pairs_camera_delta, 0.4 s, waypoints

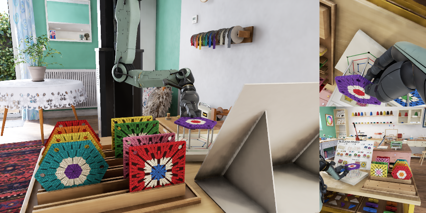R 116 41 826, 8 22 -97, 1 98 22, 1, tips 19 46 149, 31 65 150, 8 67 150, -13 52 67. Camera 304, 2 -98 -20

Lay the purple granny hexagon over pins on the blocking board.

position x=-2 y=+5 z=-1 rotation rx=+0.1 ry=-0.2 rz=-0.1 grip=-1 thumb thumb_x=+2 thumb_y=+13 thumb_z=-4 index index_x=-2 index_y=-7 index_z=-3 middle middle_x=+0 middle_y=-6 middle_z=-3 ring ring_x=+0 ring_y=+0 ring_z=+0
